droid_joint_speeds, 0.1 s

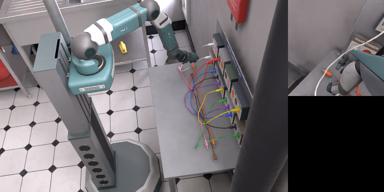R joints -30 82 84 -28 33, 566 330 70, -3 37 -93, 100 7 -1, 11, tips 18 28 107, 18 66 108, 6 43 74. Torso joints 900. Camera 326 -975 1359, -4 64 -76, 99 -9 -13

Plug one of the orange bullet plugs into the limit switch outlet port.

[0.03, 0.32, -0.51, 0.19, -0.02, 0.88, -0.004, 0.012, 0.000, 0.000, 0.000, 0.000, 0.000, 0.000, 0.000, 0.000]
